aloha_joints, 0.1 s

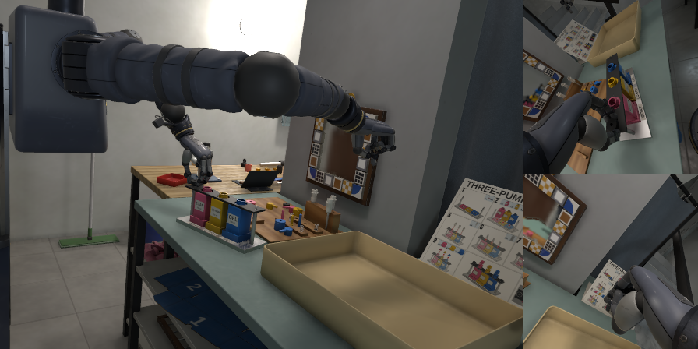R joints 94 62 -97 96 41 -40 61, 688 -331 295, 43 1 -90, 90 -1 43, 0, tips 21 44 80, 18 47 124, 6 44 75, -10 40 66, -22 39 60. L joints 110 45 -139 125 47 -23 52, 432 121 129, 0 0 -100, -60 80 0, 17, tips 16 -31 124, 24 -63 125, 6 -64 125, -10 -42 56, -22 -42 51. Torso joints 788. Base. Camera -91 -1023 456, 54 81 -22, 84 -53 12
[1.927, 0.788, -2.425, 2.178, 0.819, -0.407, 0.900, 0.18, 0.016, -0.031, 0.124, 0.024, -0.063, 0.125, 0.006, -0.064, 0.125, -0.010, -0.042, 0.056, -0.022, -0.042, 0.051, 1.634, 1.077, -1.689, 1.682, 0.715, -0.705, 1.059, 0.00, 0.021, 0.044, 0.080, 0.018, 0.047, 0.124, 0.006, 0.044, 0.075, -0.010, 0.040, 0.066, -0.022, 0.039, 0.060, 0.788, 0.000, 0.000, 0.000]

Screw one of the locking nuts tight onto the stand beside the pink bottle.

[1.920, 0.793, -2.412, 2.180, 0.814, -0.424, 0.916, 0.04, 0.016, -0.032, 0.124, 0.024, -0.062, 0.125, 0.006, -0.063, 0.125, -0.010, -0.041, 0.056, -0.022, -0.041, 0.051, 1.634, 1.077, -1.690, 1.680, 0.715, -0.705, 1.059, 0.00, 0.021, 0.044, 0.080, 0.018, 0.048, 0.125, 0.006, 0.044, 0.075, -0.010, 0.040, 0.066, -0.023, 0.038, 0.060, 0.788, 0.000, 0.000, 0.000]
